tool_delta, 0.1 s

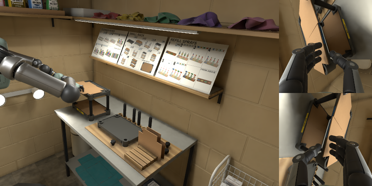R -452 587 1415, 15 60 78, 13 -80 59, 21, tips 0 -20 145, 23 18 147, 0 18 147, -23 18 147. L -586 586 1561, 78 61 10, -61 79 -9, 20, tips 0 20 145, 23 -18 146, 0 -18 147, -23 -18 146. Base. Camera 1619, 2 37 93, 100 -6 0

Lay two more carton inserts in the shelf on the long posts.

R514511504507498499501t500500500i500500500m500500500r500500500 L514489506492499500501t500500500i500500500m500499500r500500500 B500500500
